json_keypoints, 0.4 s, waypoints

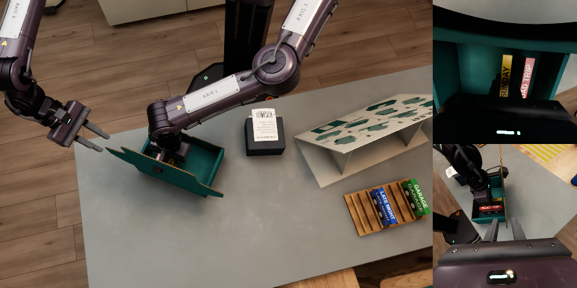R 614 -181 231, 0 67 -74, 100 0 0, 28. L 547 -21 61, 8 0 -100, 1 -100 0, 16. Base. Camera 772 216 1075, -30 -12 -95, -37 93 0
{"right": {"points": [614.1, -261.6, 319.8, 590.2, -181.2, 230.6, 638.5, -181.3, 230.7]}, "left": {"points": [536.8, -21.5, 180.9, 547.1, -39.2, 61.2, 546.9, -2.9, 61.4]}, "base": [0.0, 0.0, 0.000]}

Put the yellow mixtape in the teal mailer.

{"right": {"points": [614.0, -261.9, 319.8, 590.1, -181.6, 230.5, 638.4, -181.7, 230.6]}, "left": {"points": [536.4, -21.5, 180.8, 546.9, -45.3, 61.2, 546.6, 3.0, 61.3]}, "base": [0.1, -0.2, 0.000]}
